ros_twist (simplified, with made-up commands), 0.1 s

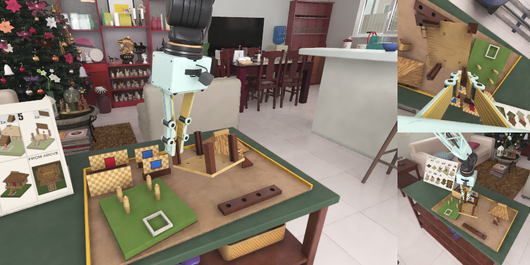R 371 -718 163, 14 -5 -99, 71 71 7, 15. Base. Camera 302 -157 435, 0 -92 -39, -100 0 -1

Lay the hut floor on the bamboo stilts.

twist: {linear: {x: 0.025, y: -0.008, z: -0.001}, angular: {x: 0.02, y: 0.13, z: -0.73}}
gripper: {position: 0.000}
cmd_vel: {linear: {x: 0.000, y: 0.000}, angular: {z: 0.00}}
